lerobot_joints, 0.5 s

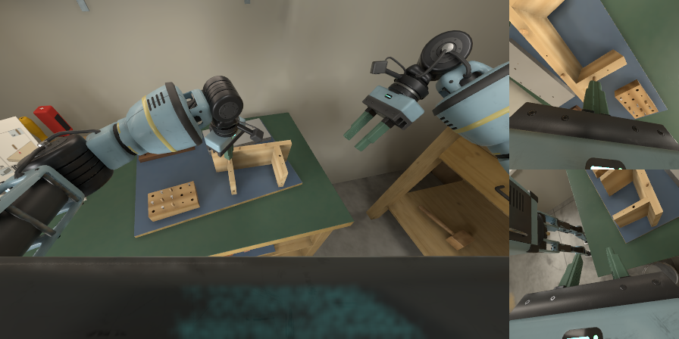R joints 76 48 -49 87 -69 103 -50, 450 -246 274, -24 56 -79, 97 11 -21, 45. L joints 82 19 -73 90 63 -100 -59, 504 79 166, 17 6 -98, -82 56 -11, 0. Torso joints 512. Base. Head 0 50. Camera 96 0 583, 64 0 -77, 0 -100 0
{"right_j1.pos": 76.2, "right_j2.pos": 48.0, "right_j3.pos": -48.8, "right_j4.pos": 87.5, "right_j5.pos": -68.9, "right_j6.pos": 103.2, "right_j7.pos": -49.7, "right_grip.pos": 41, "left_j1.pos": 82.0, "left_j2.pos": 19.1, "left_j3.pos": -72.7, "left_j4.pos": 89.9, "left_j5.pos": 63.0, "left_j6.pos": -100.3, "left_j7.pos": -59.0, "left_grip.pos": 0, "t1.pos": 512.3, "forward.pos": 0.0, "left.pos": 0.0, "turn_left.pos": 0.0, "pan.pos": -0.1, "tilt.pos": 50.0}

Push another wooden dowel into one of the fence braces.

{"right_j1.pos": 76.4, "right_j2.pos": 47.7, "right_j3.pos": -48.9, "right_j4.pos": 86.9, "right_j5.pos": -69.0, "right_j6.pos": 103.4, "right_j7.pos": -49.9, "right_grip.pos": 41, "left_j1.pos": 79.8, "left_j2.pos": 18.7, "left_j3.pos": -74.0, "left_j4.pos": 87.7, "left_j5.pos": 60.9, "left_j6.pos": -97.3, "left_j7.pos": -60.2, "left_grip.pos": 0, "t1.pos": 512.0, "forward.pos": 0.0, "left.pos": 0.1, "turn_left.pos": 0.0, "pan.pos": 0.0, "tilt.pos": 50.0}
